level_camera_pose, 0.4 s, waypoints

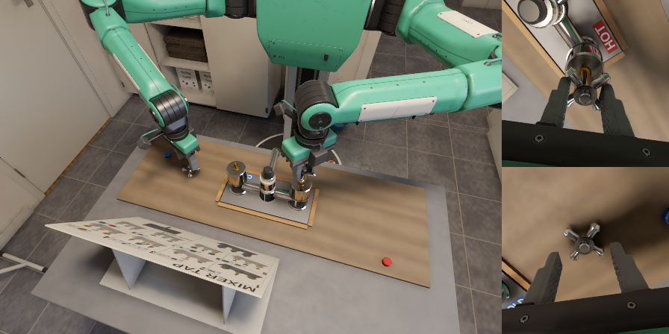R -222 661 520, -1 100 0, -72 -1 69, 54. L 105 560 398, 0 100 0, 88 0 47, 32. Base. Camera 730, -4 80 59, 100 4 0
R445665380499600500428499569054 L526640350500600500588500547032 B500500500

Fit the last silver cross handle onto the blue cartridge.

R445673380500600500427500568054 L526644350501600500589499546022
